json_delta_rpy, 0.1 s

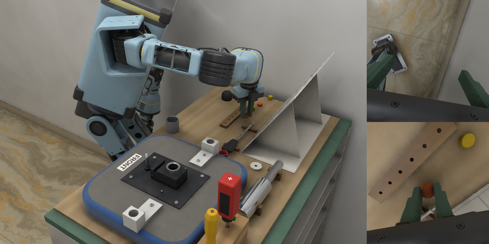R 463 -159 886, 1 0 -100, 88 48 1, 21. L -24 279 340, -4 9 -100, 50 87 6, 110. Base. Camera 313 -1421 1648, -6 84 -54, 100 7 0

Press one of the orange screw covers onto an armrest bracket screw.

{"right": {"position": {"x": -7.0, "y": -18.5, "z": 10.2}, "rotation": {"roll": 0.0, "pitch": -0.1, "yaw": -2.0}, "grip": 0.00}}
